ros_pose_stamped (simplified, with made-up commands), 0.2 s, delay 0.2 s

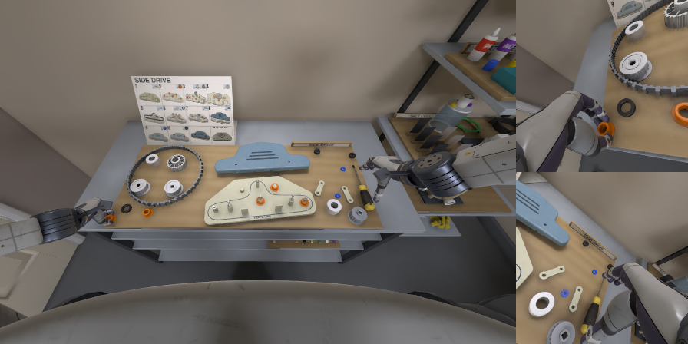R 448 -360 162, 0 0 -100, 100 0 0, 96, tips 15 -12 123, 21 106 124, 4 106 125, -13 107 122, -28 104 102. L 382 532 30, 0 0 -100, -87 -50 1, 18, tips 15 -30 124, 23 -63 125, 6 -64 125, -10 -40 61, -21 -39 55. Base. Head 0 54. Camera 123 0 674, 58 0 -81, 0 -100 0
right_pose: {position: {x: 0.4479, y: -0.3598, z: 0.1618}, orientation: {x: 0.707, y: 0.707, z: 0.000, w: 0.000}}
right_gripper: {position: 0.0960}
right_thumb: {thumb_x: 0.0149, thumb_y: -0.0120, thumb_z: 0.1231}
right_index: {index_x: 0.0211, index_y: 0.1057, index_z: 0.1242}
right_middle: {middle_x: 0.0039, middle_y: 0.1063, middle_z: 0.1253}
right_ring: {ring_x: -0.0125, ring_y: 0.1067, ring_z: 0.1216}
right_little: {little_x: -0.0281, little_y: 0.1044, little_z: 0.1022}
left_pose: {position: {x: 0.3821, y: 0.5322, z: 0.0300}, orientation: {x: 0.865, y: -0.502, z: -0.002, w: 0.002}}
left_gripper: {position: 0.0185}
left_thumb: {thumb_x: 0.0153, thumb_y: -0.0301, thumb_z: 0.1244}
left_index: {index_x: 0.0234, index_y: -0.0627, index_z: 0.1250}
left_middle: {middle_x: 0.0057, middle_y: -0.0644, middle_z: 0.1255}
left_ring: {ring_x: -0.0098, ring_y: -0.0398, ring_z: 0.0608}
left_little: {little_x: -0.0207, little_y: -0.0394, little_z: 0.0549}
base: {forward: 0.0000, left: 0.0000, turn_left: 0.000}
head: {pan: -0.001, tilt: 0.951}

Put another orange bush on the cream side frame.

left_pose: {position: {x: 0.3825, y: 0.5311, z: 0.0400}, orientation: {x: 0.865, y: -0.502, z: -0.002, w: 0.002}}
left_gripper: {position: 0.0037}
left_thumb: {thumb_x: 0.0163, thumb_y: -0.0415, thumb_z: 0.1213}
left_index: {index_x: 0.0227, index_y: -0.0580, index_z: 0.1236}
left_middle: {middle_x: 0.0060, middle_y: -0.0584, middle_z: 0.1234}
left_ring: {ring_x: -0.0098, ring_y: -0.0410, ring_z: 0.0574}
left_little: {little_x: -0.0211, little_y: -0.0405, little_z: 0.0520}
base: {forward: 0.0000, left: -0.0001, turn_left: 0.000}
head: {pan: -0.003, tilt: 0.950}
